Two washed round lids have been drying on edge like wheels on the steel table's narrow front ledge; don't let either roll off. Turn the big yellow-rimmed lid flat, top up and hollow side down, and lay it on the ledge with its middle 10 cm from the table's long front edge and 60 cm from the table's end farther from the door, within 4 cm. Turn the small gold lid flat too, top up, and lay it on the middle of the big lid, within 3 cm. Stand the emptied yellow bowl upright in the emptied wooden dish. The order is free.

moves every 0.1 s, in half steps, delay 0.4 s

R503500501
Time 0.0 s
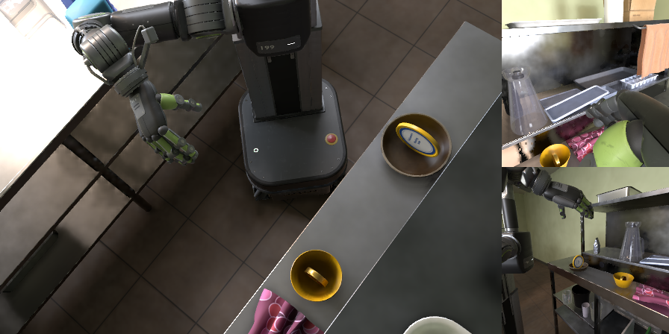C570 R450740348573568489495489401083t516498613i525600610m507602614r489602610l471598591e387769424

hold
Rr499492502l500498501
Rr498467499l501481506
Ri501500500r499447479l502457498
R503498501r500456457l503450476
Rr501479457l503468463
Rr501498474l501490471
Rr501501491
Rr500500497l500500495
R504500500
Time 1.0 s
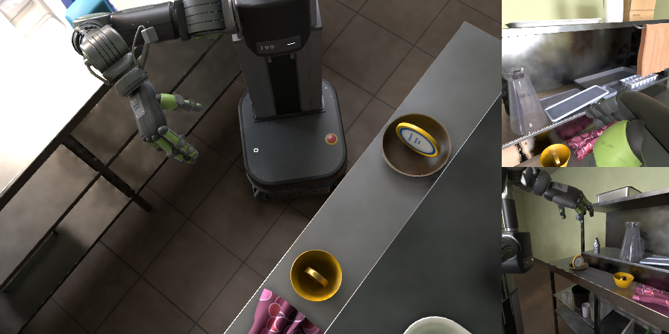C570 R450740348573568489495490401083t516498613i526600610m507602614r487549591l473555589e387769424

R512500500503500501500r500500499
R524504502506498503500
R541508504511496503500
R557512506515494503500
R572516512520490502500e511472468
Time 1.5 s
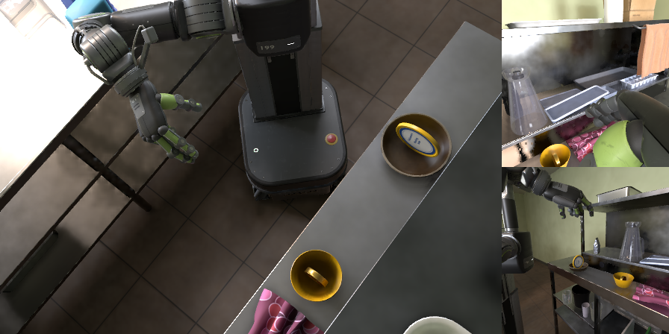C570 R450739348573568489495489401083t516498613i526600610m507602614r488546564l474544559e387769424

R585522515523488503500e516474456
R594528519526486501500e519478450
R597528527528484500500e523482447
R596530534529482497500e527492443
R590528540529482495500e529502442
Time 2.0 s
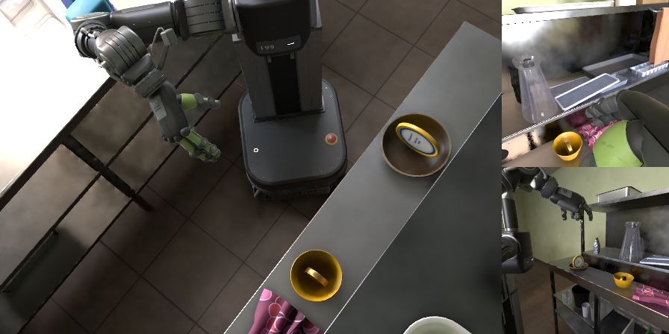C570 R461742350571570500500500400083t516498613i526600610m507602614r488546564l474544558e388763420

R582524542531482494500e528508444
R570520540528484493500e526516450
R557514539525486492500e523518459
R542510533521490492500e519520468
R528504525515492494500e513516479
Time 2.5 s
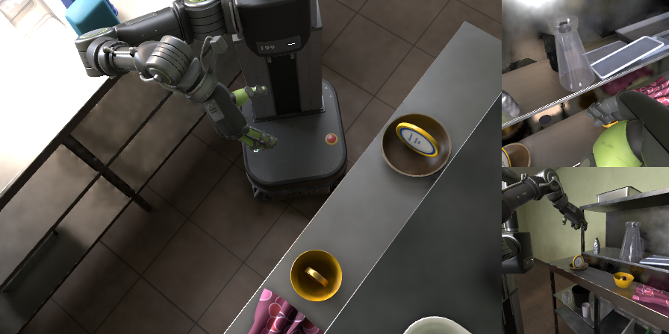C570 R485750358570566528514525404083t516498613i526600610m507602614r488546564l474544558e395760405

R515502514e506510490
R506500506503498498500e502504496
hold
R503500501500500500500
hold
